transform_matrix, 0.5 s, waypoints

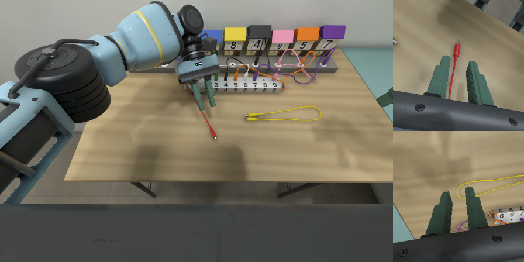R 432 -392 189, 7 1 -100, -8 100 0, 20. L 512 -29 73, -71 -27 -64, -37 93 1, 24. Base. Head 0 60. Camera 213 0 444, 50 0 -87, 0 -100 0
right matrix: -0.994 -0.075 0.074 0.432 -0.075 0.997 0.009 -0.392 -0.074 0.004 -0.997 0.189; gripper: 0.020
left matrix: -0.596 -0.365 -0.715 0.512 -0.242 0.931 -0.274 -0.029 0.765 0.009 -0.644 0.073; gripper: 0.024
base: 0.000 0.000 0.000
head: 0.001 1.052

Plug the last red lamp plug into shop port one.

right matrix: -0.994 -0.075 0.078 0.431 -0.075 0.997 0.004 -0.391 -0.078 -0.002 -0.997 0.188
left matrix: -0.596 -0.367 -0.714 0.466 -0.242 0.930 -0.276 -0.047 0.765 0.008 -0.644 0.035
head: -0.002 1.051
